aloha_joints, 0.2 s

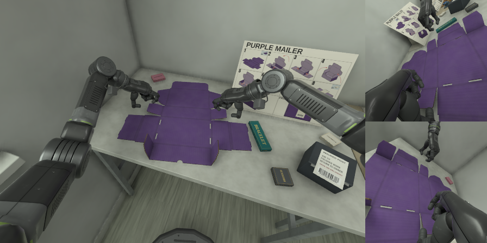R joints 76 42 -72 83 94 -57 -29, 569 -144 86, 3 6 -100, 46 88 7, 28, tips 16 17 108, 16 76 108, 6 44 74, -10 40 65, -21 39 59. L joints 59 18 -16 60 62 -90 -56, 616 190 74, 2 -7 -100, -37 93 -7, 30, tips 16 -15 107, 16 -78 107, 6 -44 74, -10 -40 66, -21 -39 59. Torso joints 256. Base. Head 3 44. Camera 111 4 544, 66 4 -75, 5 -100 0
[1.030, 0.319, -0.288, 1.047, 1.081, -1.576, -0.980, 0.31, 0.016, -0.015, 0.107, 0.016, -0.078, 0.107, 0.006, -0.044, 0.074, -0.010, -0.040, 0.066, -0.021, -0.039, 0.059, 1.321, 0.728, -1.250, 1.444, 1.647, -0.993, -0.506, 0.29, 0.016, 0.017, 0.108, 0.016, 0.076, 0.108, 0.006, 0.044, 0.074, -0.010, 0.040, 0.065, -0.021, 0.039, 0.059, 0.256, 0.000, 0.000, 0.000, 0.052, 0.768]

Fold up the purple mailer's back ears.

[1.126, 0.279, -0.305, 0.796, 1.066, -1.498, -1.118, 0.32, 0.016, -0.016, 0.107, 0.016, -0.077, 0.107, 0.006, -0.044, 0.074, -0.010, -0.040, 0.066, -0.020, -0.039, 0.059, 1.316, 0.635, -1.246, 1.197, 1.710, -0.997, -0.685, 0.31, 0.016, 0.016, 0.107, 0.016, 0.077, 0.107, 0.006, 0.044, 0.075, -0.010, 0.040, 0.067, -0.021, 0.039, 0.060, 0.257, 0.000, 0.000, 0.000, 0.053, 0.768]
